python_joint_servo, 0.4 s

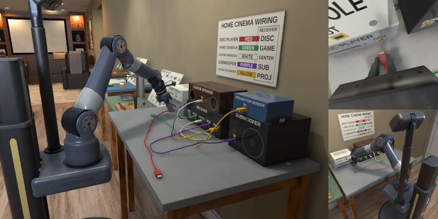R joints -32 40 75 -21 44 45, 588 268 41, 45 -1 -89, -1 -100 1, 20. Torso joints 378. Base. Camera 31 -1000 420, 36 89 -26, 93 -38 -1
arm.servo_j([-0.564, 0.702, 1.306, -0.369, 0.766, 0.792])
arm.gripper.move(0.020)
torso.move(0.378)
base.move(0.000, 0.000, 0.000)

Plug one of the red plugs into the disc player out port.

arm.servo_j([-0.550, 0.713, 1.282, -0.358, 0.773, 0.768])
arm.gripper.move(0.000)
